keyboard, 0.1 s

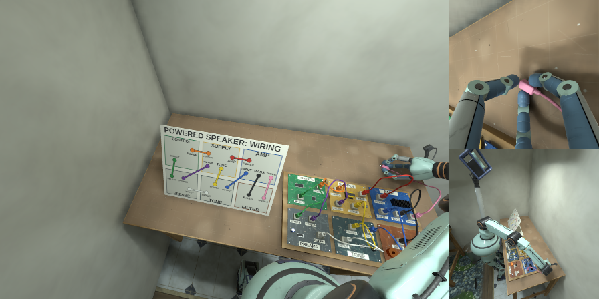R 705 736 383, -41 77 50, 49 64 -59, 17, tips 0 -16 146, 15 8 147, -15 8 147. Base. Camera 754, 0 84 54, 100 0 0

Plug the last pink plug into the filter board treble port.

> f1 x9 thumb 0 2 0 index -2 -1 0 middle 2 -1 0
